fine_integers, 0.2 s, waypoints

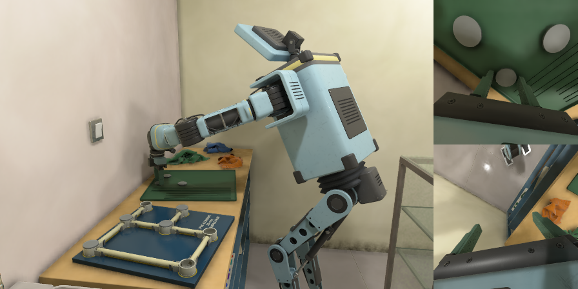R 323 -299 1006, 0 0 -100, 27 96 0, 110. L 600 372 745, -1 1 -100, -93 36 1, 52. Base. Camera -507 1275 1249, 62 -75 -23, -77 -64 -2
32287,-29890,100612,-4230,-31098,60,11000,60029,37244,74532,17704,-25898,-208,5151,0,0,0

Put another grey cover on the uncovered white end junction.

32275,-29865,100633,-4018,-31206,75,11000,60034,37261,74567,17599,-25973,-208,3051,-21,37,1
